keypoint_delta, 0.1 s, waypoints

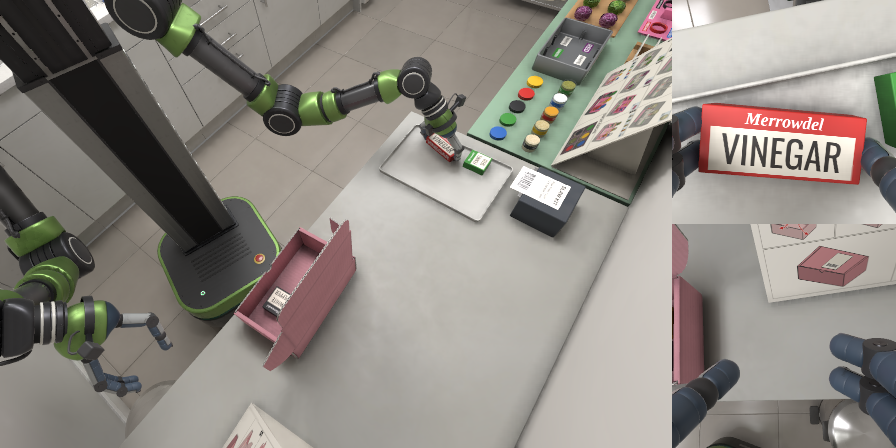R -373 630 110, 45 84 -29, -57 2 -82, 56, tips 0 -37 145, 12 36 146, -12 36 146. L 222 813 701, 23 96 17, 58 0 -81, 90, tips 0 53 145, 12 -54 147, -12 -54 147. Base. Camera 844, -8 87 49, 100 9 0

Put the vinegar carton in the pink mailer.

R499500500499500496504500503t500500500i500500500m500500500 L500453500491500512507501489t500485500i500513501m500512501 B500500500
